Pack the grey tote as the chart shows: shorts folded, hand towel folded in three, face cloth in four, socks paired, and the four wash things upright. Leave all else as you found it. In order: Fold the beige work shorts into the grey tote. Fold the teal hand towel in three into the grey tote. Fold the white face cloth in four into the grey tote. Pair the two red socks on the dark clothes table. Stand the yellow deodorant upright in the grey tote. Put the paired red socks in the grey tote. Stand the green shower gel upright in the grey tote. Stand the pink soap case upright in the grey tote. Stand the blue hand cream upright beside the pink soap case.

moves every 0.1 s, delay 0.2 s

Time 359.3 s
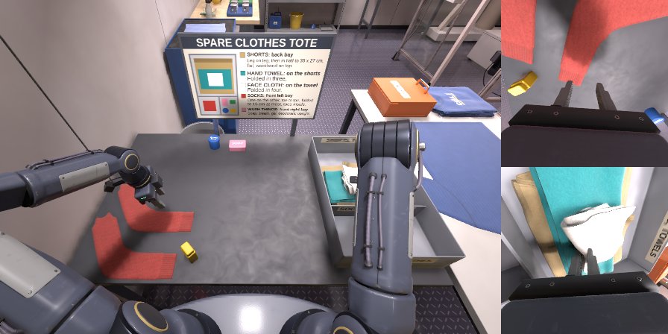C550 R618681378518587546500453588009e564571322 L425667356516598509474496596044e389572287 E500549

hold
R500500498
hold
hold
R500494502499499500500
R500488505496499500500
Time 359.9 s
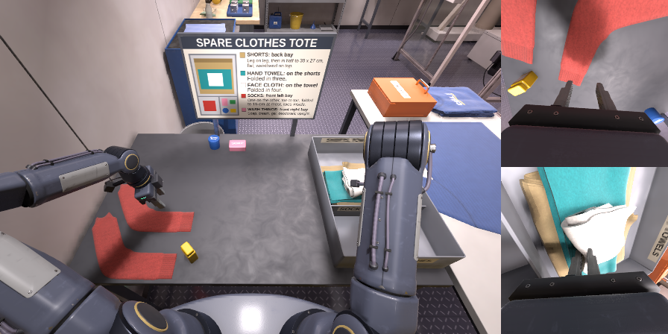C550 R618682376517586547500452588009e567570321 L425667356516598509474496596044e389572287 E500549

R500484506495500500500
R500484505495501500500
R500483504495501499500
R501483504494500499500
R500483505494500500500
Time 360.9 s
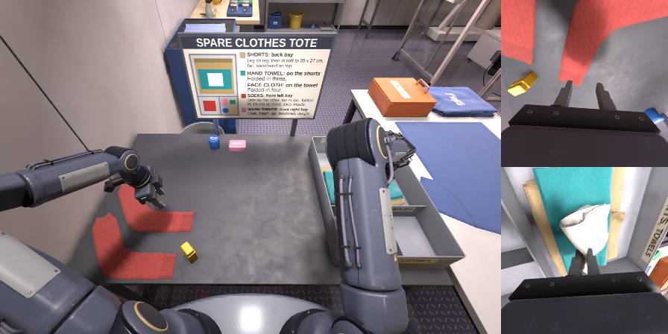C550 R618666382518594529500471596009e552573324 L425667356516598509474496596044e389572287 E500549

R499480503492500500500
R498479503492500500500
R498479502493500500500e500507504
R498479501493500500500
R499488500
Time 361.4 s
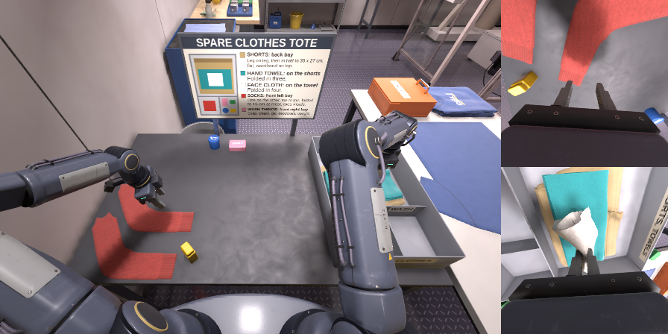C550 R617655384518597516500484599009e550575325 L425667355516598509474496596044e389572286 E500549

R500495500
hold
R500499499499500500500
hold
hold
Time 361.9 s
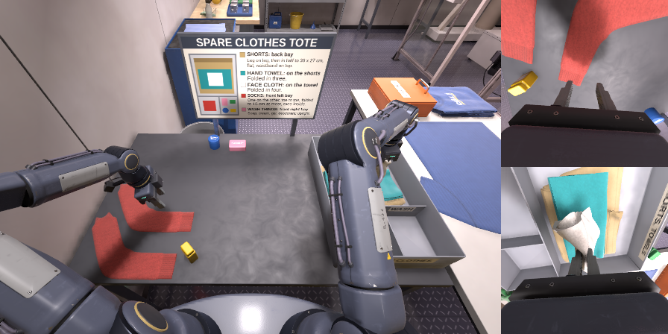C550 R616651384518598511500489599009e550576326 L425667355516598509474496596044e389572286 E500549

hold
hold
hold
hold
hold
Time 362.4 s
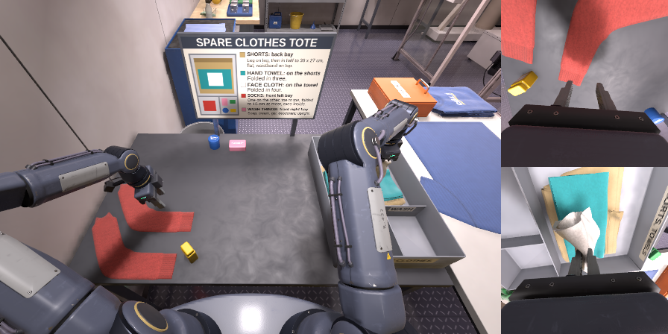C550 R616651384518598510500490599009e550576326 L425667355516598509474496596044e389572286 E500549

hold
hold
hold
hold
hold
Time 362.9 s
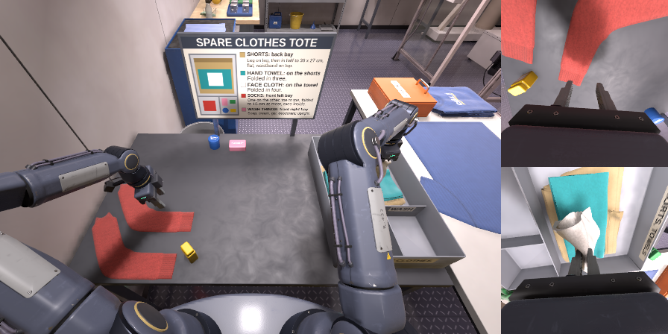C550 R616651384518598510500490599009e550576326 L425667355516598509474496596044e389572286 E500549

hold
hold
hold
hold
hold
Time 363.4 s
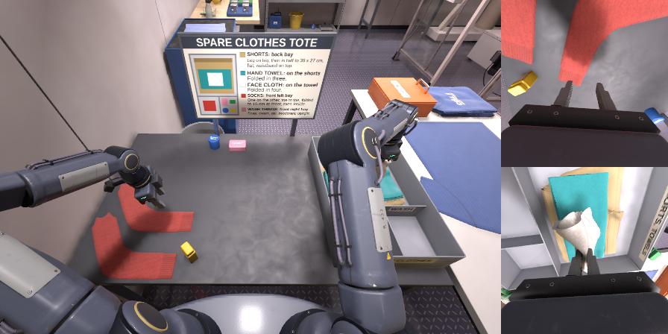C550 R616651384518598510500490599009e550576326 L425667355516598509474496596044e389572286 E500549

hold
hold
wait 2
R499497499
R493485502
R486473504501500501500
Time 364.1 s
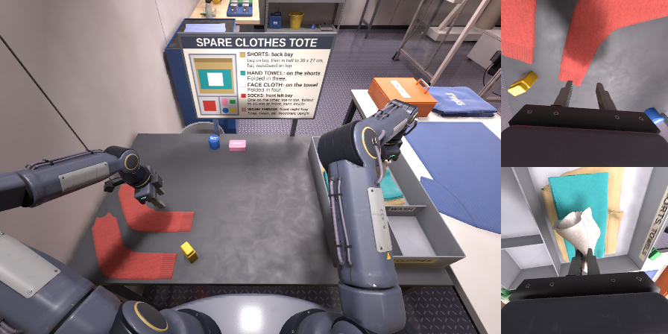C550 R616651384518598510500490599009e550576326 L425667355516598509474496596044e389572286 E500549

R481468505502500500500
R479471504502500500500
R477477504
R477484504501500500500e485497496
R474491505e482499497
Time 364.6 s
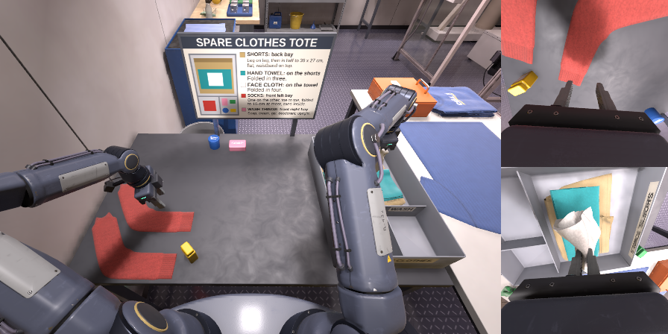C550 R609638387518598513500487599009e546570322 L425667355516598509474496596044e389572286 E500549

R470496505e481500496
R468498504501500500500e480500496
R466498504e479501495
R463497504e478501494
R462498504e479502494
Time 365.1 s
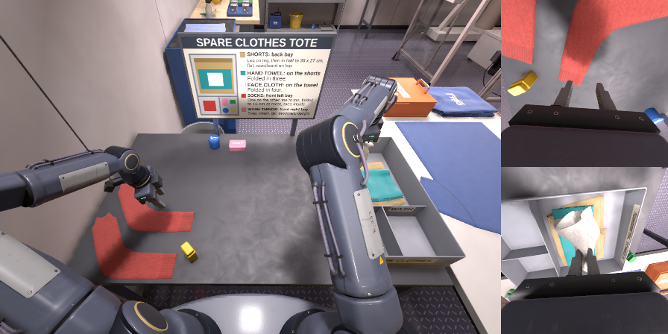C550 R594634390518597514500486599009e536569319 L425667355516598509474496596044e389572286 E500549

R462499504501500501500e479503494
R461499505
R460499505
R461499505501500500500
R465499504
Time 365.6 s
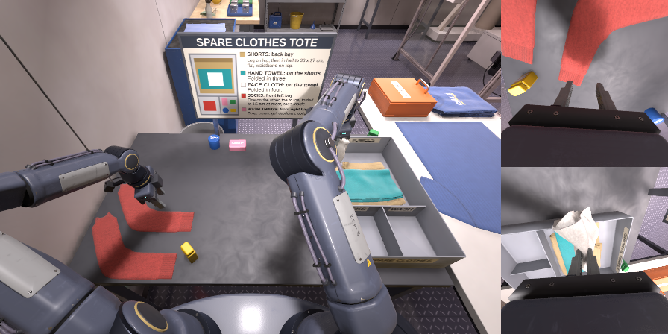C550 R573633393517597516500484599009e524569315 L425667355516598509474496596044e389572286 E500549

R465500505501500500500
R466501506
R465503506501500500500e485511499
R465505506e485513499
R465508507501500501500e488513500
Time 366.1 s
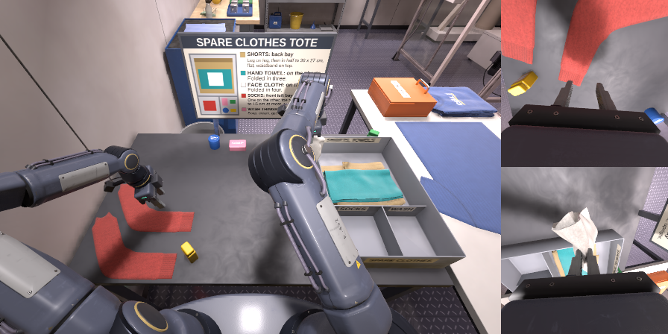C550 R553633396518597517500483599009e516572313 L425667356516598509474496596044e389572286 E500549

R464511508e490514501
R465513507501500500500e489516502
R467515507
R469516507501500501500
R472517506502500501500
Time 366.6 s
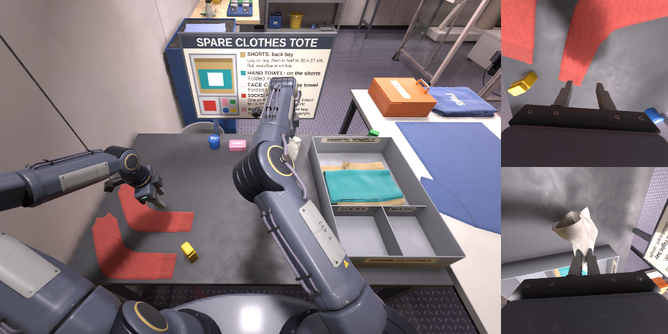C550 R533639400518597518500482598009e508579312 L425667355516598509474496596044e389572286 E500549

R474517505
R477517503
R483516501501500500500
R487517500502500500500
R489518499
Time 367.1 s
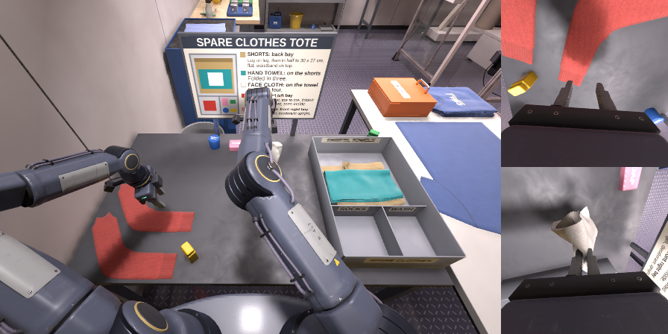C550 R518648404517597520500480598009e505587314 L425667355516598509474496596044e390572286 E500549

R492519499502500500500
R493518499
R496511499
R499502499501500501500e497506500
Re498503499
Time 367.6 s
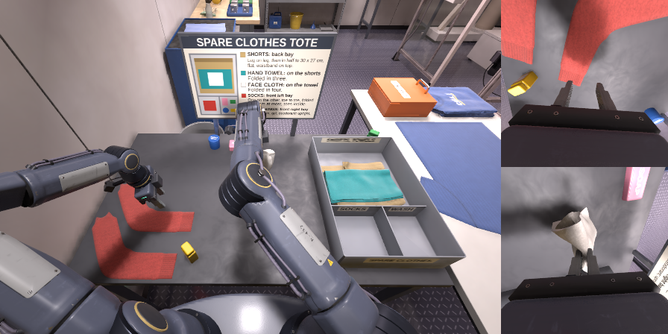C550 R512658404518596522500478598009e501592313 L425667355516598509474496596044e389572286 E500549

hold
R501500499
R500506499501500500500
R498513499502500500500
R499516496503500500500
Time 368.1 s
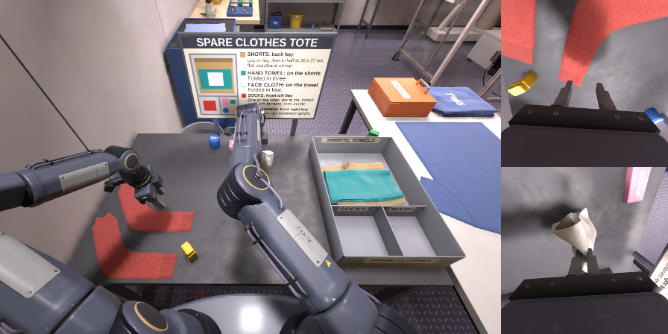C550 R511659404517596522500477597009e500593313 L425667355516598509474496596044e389572286 E500549

R500515493504500500500
R501514490505500500500
R500512487506499500500
R501511485505500500500
R501511484505500500500
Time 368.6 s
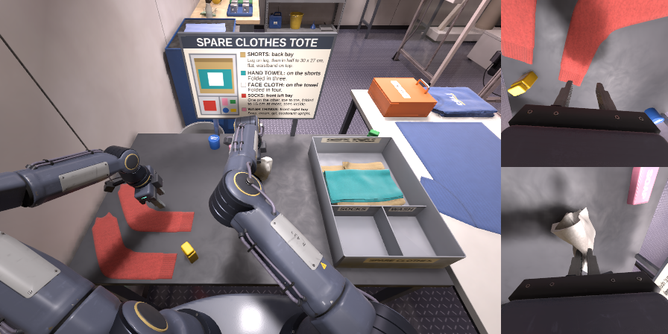C550 R510667402517595528500472596009e495595309 L425667355516598509474496596044e389572286 E500549

R502511486506500500500
R501511486506500500500
R501510487506500500500
R501510487506500499500e488504485
R501510486506500500500e489504486
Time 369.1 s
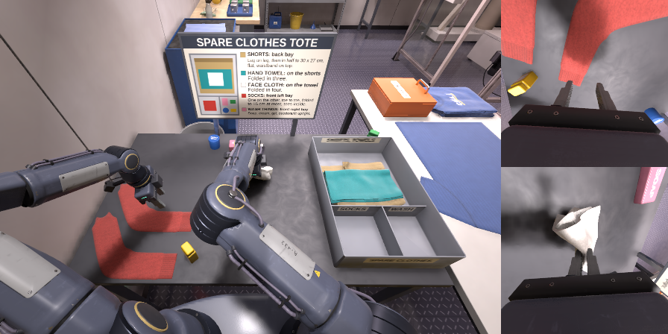C550 R510674395517591537500463593008e488593300 L425667356516598509474496596044e390572287 E500549

R501509486506500500500
R501508486506500500500
R500508485506500500500
R501507485506500500500
R501507483506500500500
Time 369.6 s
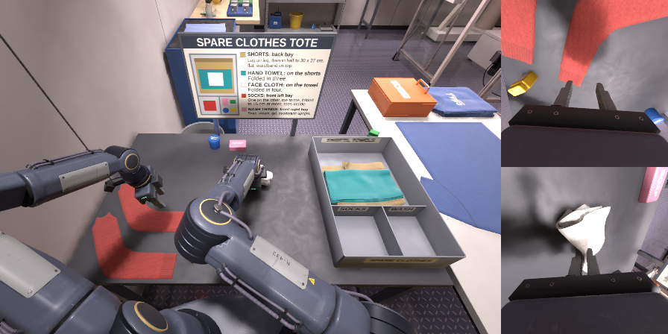C550 R510680388517587546500453588008e483594292 L425667356516598509474496596044e390572287 E500549

R501507482506500500500
R501507482506500500500
R501506481506500501500
R501506481506500501500
R503507481506500500500
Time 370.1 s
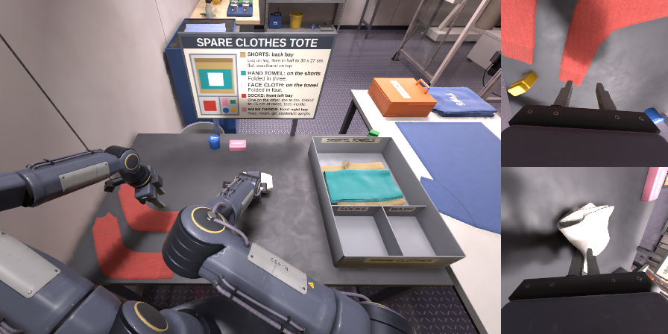C549 R510684379518581555499444583008e481590286 L425667356516598509474496596044e390572287 E500549

R503506481506501499500
R500501483505500500500
R498502482
R500502483502500501500
R501503484
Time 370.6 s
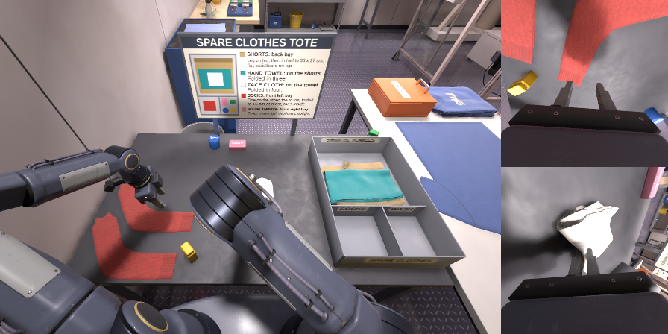C550 R510687369518575563500436577008e495574295 L425667356516598509474496596044e389572287 E500549

R502503484501500500500
R501502483501500500500
R501501483502500500500
R501501484
R501501490501500500500
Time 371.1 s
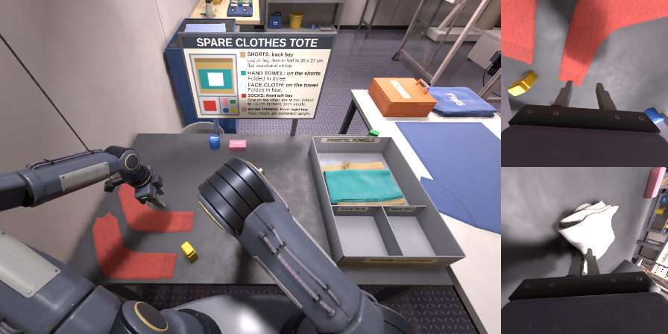C549 R510688361517574565500434575008e497571296 L425667356516598509474496596044e389572287 E500549

hold
R501500499
hold
R501499499500500500503
hold
R501498499501500500514
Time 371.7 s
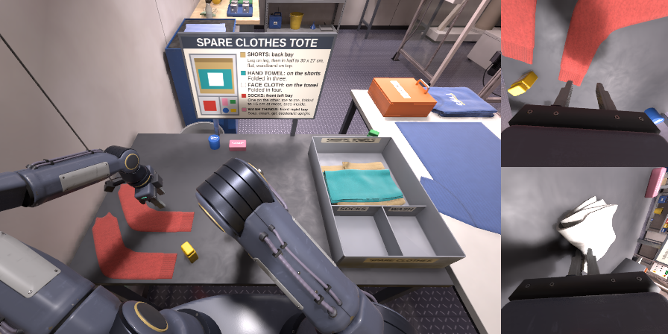C549 R510689357517573566500433575008e497571296 L425667356516598509474496596044e389572287 E500549

hold
R500498498500500500525
R500497498
R500496497500500500527
R500494495
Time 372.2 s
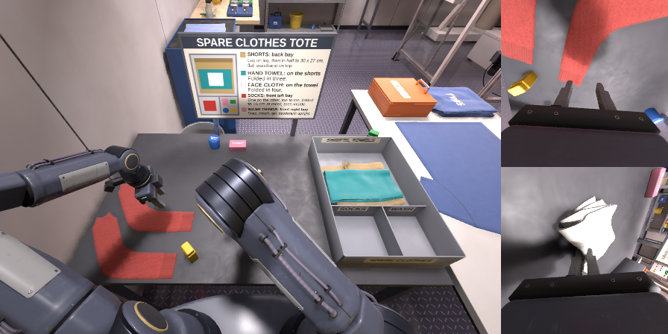C549 R510689356517573566500433575008e497571295 L425667356516598509474496596044e389572287 E500549

R500493493501500500511
R499490489
R498488485
R498486481
R497485480
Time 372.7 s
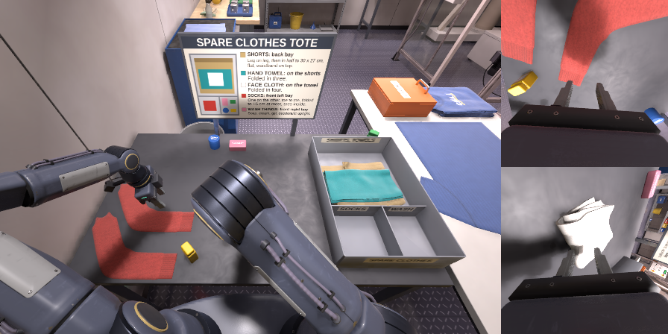C549 R509685353517573566499433574037e496568291 L425667356516598509474496596044e389572287 E500549

R498489487
R500496495500500500503
hold
hold
hold
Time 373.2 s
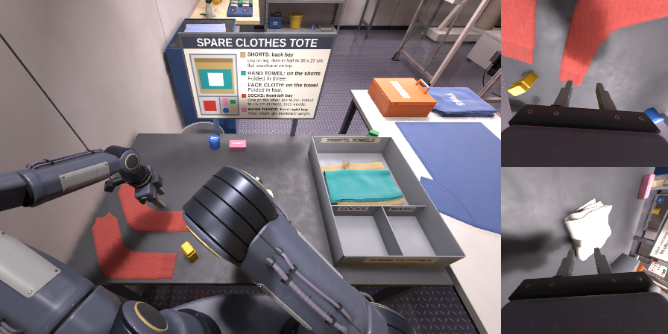C549 R508680347517573566499433574037e496562284 L425667356516598509474496596044e389572287 E500549

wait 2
R510494501497494498500 L509499502500499500500
R518490503494487495503 L517499504500499499500
R522489503494484494500 L522499506500499499500
R522489503494483494500 L521500506500498498500
R521489504494483495500 L520500505
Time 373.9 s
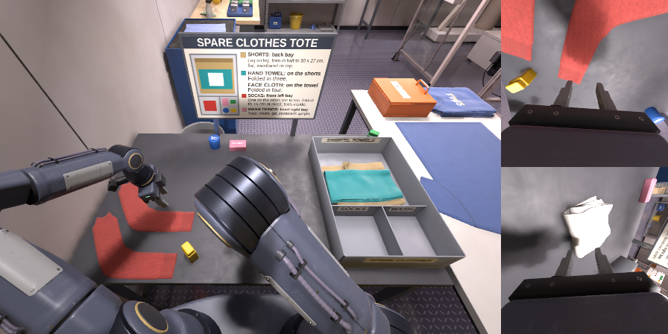C549 R512678347514575564490436576040e502559287 L429667357516598509473496596044e391572289 E500549

R520489504494483494500 L519500505500499498503
R520489504494483494500 L519499505500499498500
R518490504493484494503 L518500505
R517491504493484494500 L518500505500499499500e504506511
R516492505494484494500 L518500505500498498500
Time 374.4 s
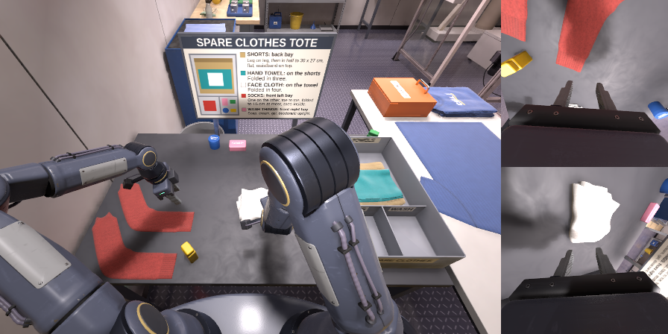C549 R522672350503581558459448575043e521550293 L439667360519598509471497596044e393574295 E500549

R514493505494484494500 L518499505500498498500
R513493505494483494500 L518500505500499498500
R511494505494483494500 L517500504500499498500
R508496505494484494503 L516500504500498499503
R506497505494484494500 L515500504500498499500
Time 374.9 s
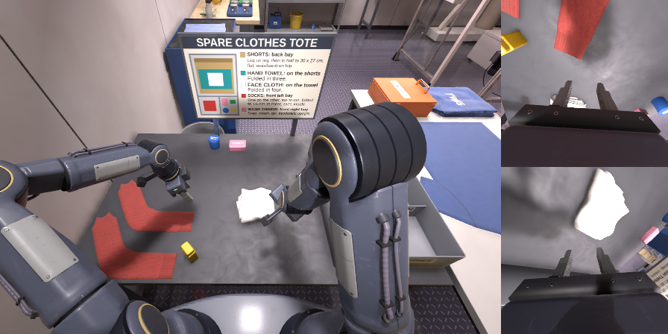C549 R530668353496588548432463563046e536545293 L448668363522597509468499595047e396576300 E500549

R504498505494484495500 L515500504500499498500
R502498506497483496500 L515500504
R501499506500482496500 L515500504500499499500
R501500505501482497500 L514500504
R500500505501482497500 L514500504500499499500
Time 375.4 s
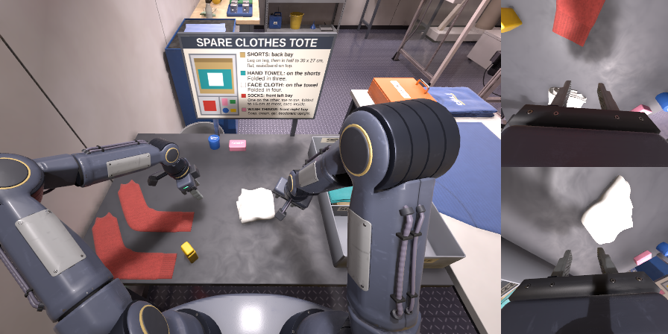C550 R533667356492593537412476541049e544545296 L456668366525597509466500594050e399577304 E500549

R500499506501482497500 L514500504
R500499507501482497500 L513500503501499500500
R501500507501482497500 L513500503501498500500
R501500507501482498500 L514501503e505506508
R500500506501482498500 L513501504500499499500e505507508
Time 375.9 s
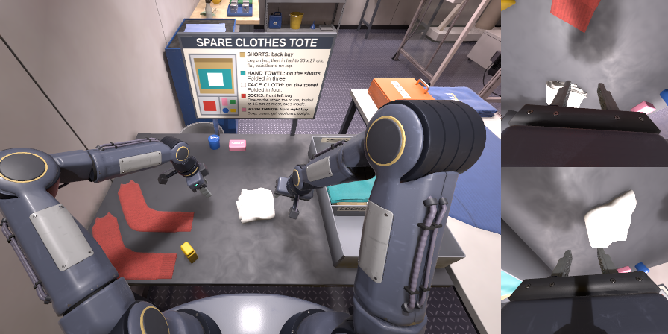C550 R533667360486593535402482509049e554546299 L463669368525596510464500593050e403578309 E500549

R500500507501481497500 L512501504e507504508
R500501507501481497500 L512500503501499499500e507503507
R500501507501482497500 L513501503
R501501507502483497500 L512501503500499500500
R500501508502482497500 L511501503500499500500
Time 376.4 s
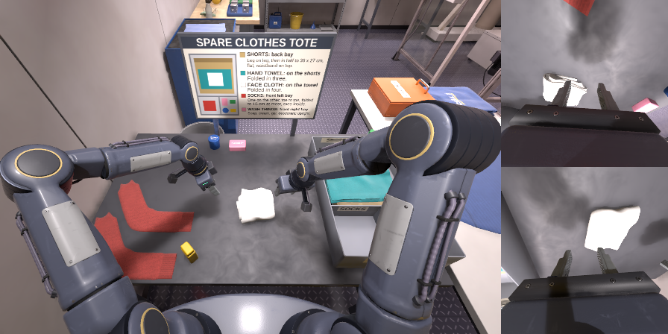C550 R533668364479593530404487474049e565550303 L470670371526596511462500592050e406580313 E500549

R500502508501481497500 L511501503501499499500
R500502508501481497500 L511501503501499499500
R501503508501482497500 L510500503500499499500
R500503509501482497500 L510501503
R500504509501482497500 L510501503500499500500
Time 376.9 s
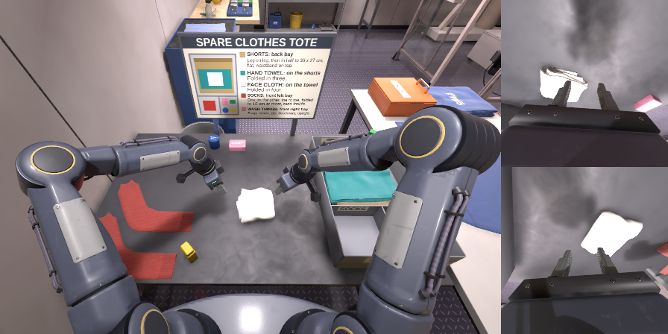C550 R532669369475594524418493443049e572556307 L476671373527596512460500592050e410581316 E500549

R500504509501482497500 L510501503501498500500
R500504508501482497500 L509501502
R500504508501483498500 L508501502500499499500
R500503505501489499500 L505500501
hold
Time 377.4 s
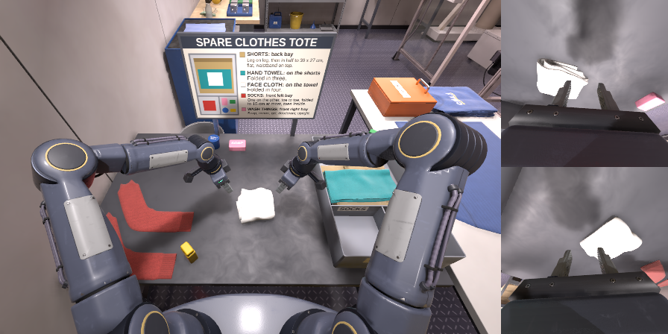C550 R532671374474595517442499418049e576563312 L481672375527595513458500591050e414582318 E500549

hold
hold
hold
hold
R496504503500494501497 L506504505501505499496
R492508508499489502495 L512508510501510498494
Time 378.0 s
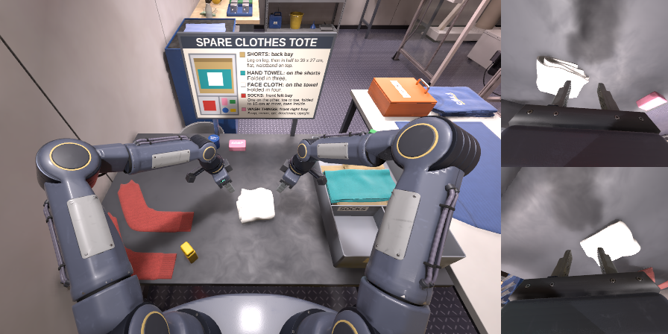C550 R532672375473595515450500413049e578565314 L483672375528595513458500591050e414582319 E500549

R491511510498487502500 L514510511500511498500
R491511508499486502497 L513510510501511499500
R491511506499486502500 L512510508501512499497
R493512506499487502500 L511511507501512498494
R493512505499486503500 L510512506501511498500
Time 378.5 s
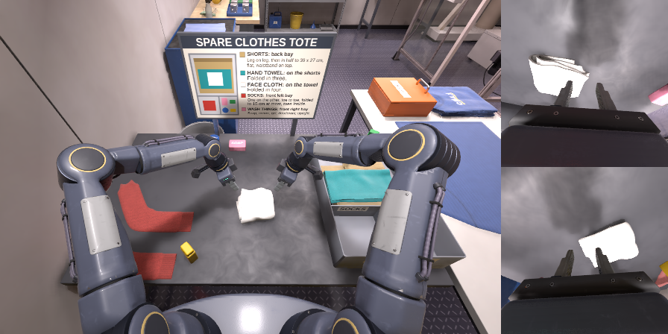C550 R529676379468594508468497405041e579574319 L488676380532594509472501596044e417591324 E500549

R492512504499486503495 L509512505501511498500
R493513502499487502500 L509512503500511498500
R493514501499487502500 L508513501500511498500
R493515500 L507515500501507499500e505520505
R494515499500498501500 L506515500501502500497
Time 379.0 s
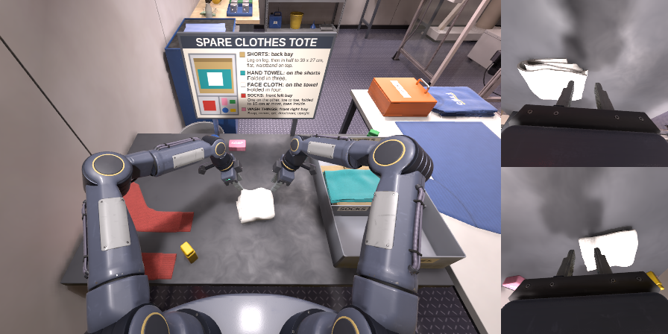C550 R525683382463593497493494400036e579587326 L493683383536593502494500600038e421601328 E500549

R495515499 L505515499
R496515499 L505514499
R496512499 L503511499
R497509499 L502509499
R498506499 L502507499
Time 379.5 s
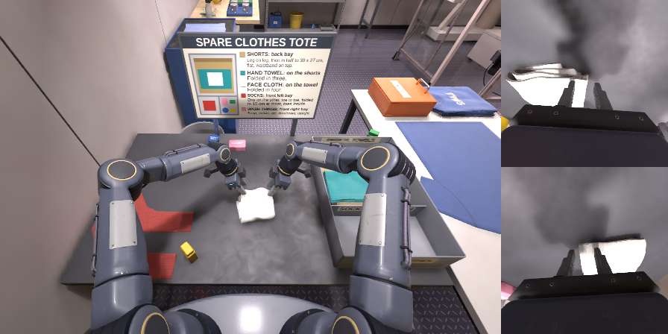C550 R522692382462592493500493400036e577595329 L496691384537593500500500600035e424609330 E500549

R499505499 L502506499
hold
hold
hold
R499502499 L500505499496500500500
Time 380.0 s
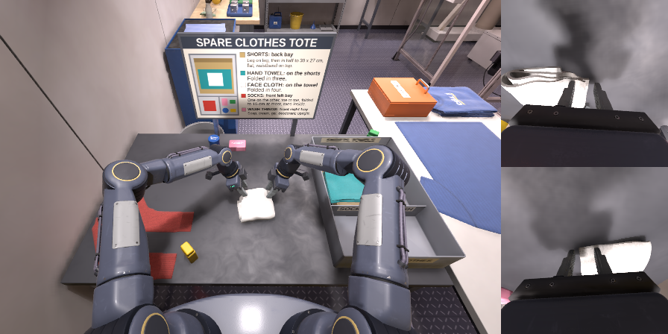C549 R521695383462592493500493400037e576597330 L497694384537593500500500600036e425610331 E500549

L500505499493500500500
L501506499491500500500
R500502499 L501506499492500500500
L501504498495500500500
hold
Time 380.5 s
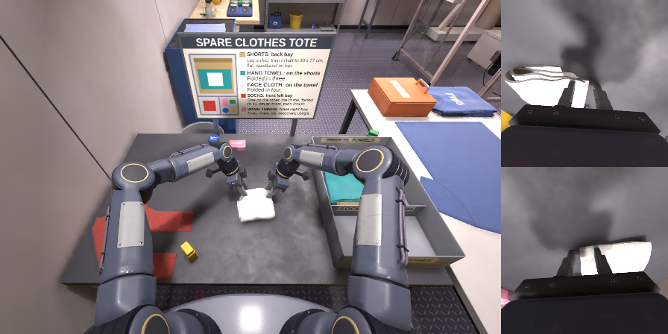C549 R521695383462592493500493400037e576597330 L497694384537592489500511599036e428614333 E500549

hold
R500502499501500499496 L500504499501500500497
hold
hold
hold
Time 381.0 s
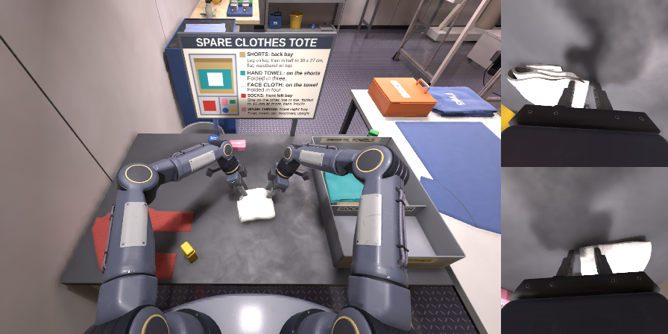C549 R521695382463592493500493400037e576597330 L497694384538592486501514599036e430615333 E500549

L500504499
hold
R500502500500500500495 L500504499501499500495
hold
hold
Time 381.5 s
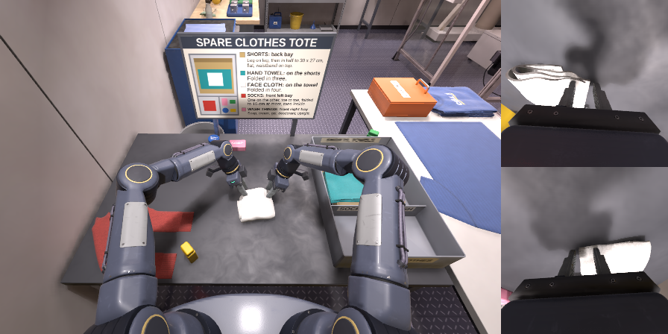C549 R521695382463592493500493400029e576597330 L497694384538592486501515599029e430615333 E500549

R500502499501500500495 L500504500501500500494
hold
hold
R500502499501500499496 L499504499501500501496
L499504499501500501496
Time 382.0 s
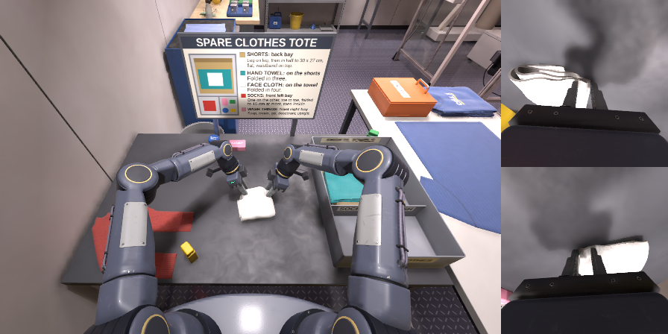C549 R521695383462592493500493400024e576597331 L498694384538592486500515599024e430615333 E500549

hold
R500502500500500500495 L499505500501500500494
hold
hold
hold
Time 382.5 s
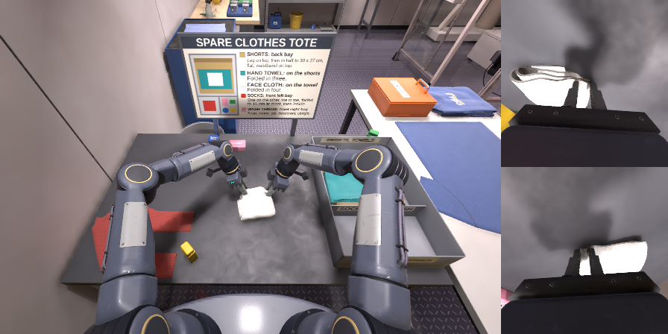C549 R521695383463592493500493400017e576597331 L498694384538592487501514599021e430615333 E500549

hold
hold
R500503499501500500495 L499505500500499501494
hold
L499505499501500500500
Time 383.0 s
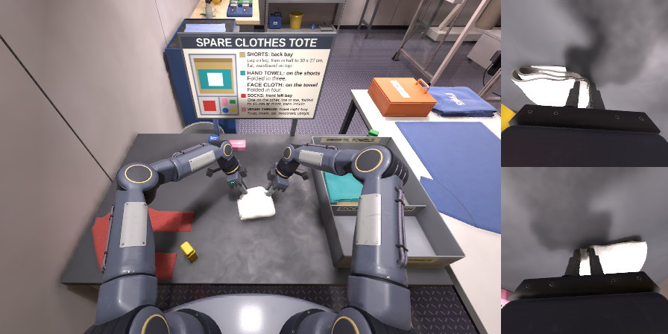C549 R521695383463592493500493400016e575597331 L498694384538592486501514599012e430615333 E500549

hold
hold
L499505500
R500503500500500500495 L499505500501500501497
L499505500501500501505
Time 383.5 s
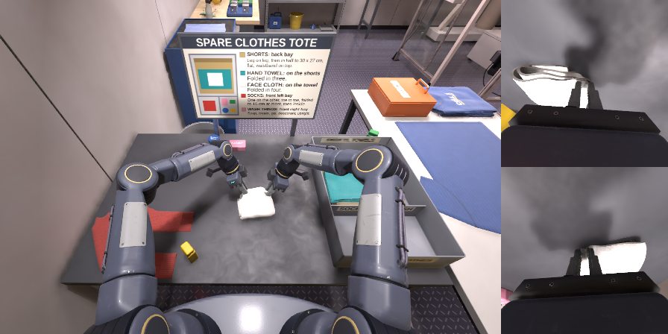C549 R521695383462592493501493400014e576597331 L498694384538591487500514599012e430615333 E500549

hold
hold
R501503499
hold
R500503499501500499496 L499505499500499500504
hold
